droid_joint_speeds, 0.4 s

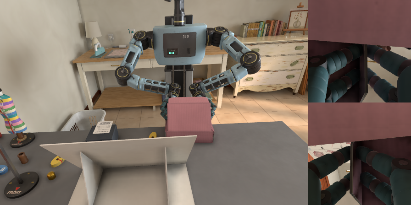R joints 53 25 -100 106 -31 -94 21, 521 -63 870, 98 -12 -14, 14 98 12, 0, tips 18 -12 130, 19 2 129, -19 7 128, -19 -7 131. L joints 69 31 -118 112 -22 -98 34, 519 121 869, 98 15 -13, -16 98 -11, 0, tips 18 12 130, 19 -3 128, -19 -5 129, -19 9 131. Torso joints 658. Base. Camera 1250 -34 1332, -88 -11 -47, -9 99 -6

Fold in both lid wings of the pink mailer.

[0.00, 0.01, 0.00, 0.00, 0.00, 0.00, 0.00, 1.00, 0.000, 0.000, 0.000, 0.000, 0.000, 0.000, 0.000, 0.003, 0.004, 0.000, 0.000, 0.000, -0.01, 0.00, 0.00, 0.00, -0.01, 0.01, 0.00, 1.00, 0.000, 0.000, 0.000, 0.000, 0.000, 0.000, 0.000, -0.002, 0.002, 0.000, -0.003, -0.002, 0.000, 0.000, 0.000, 0.000]
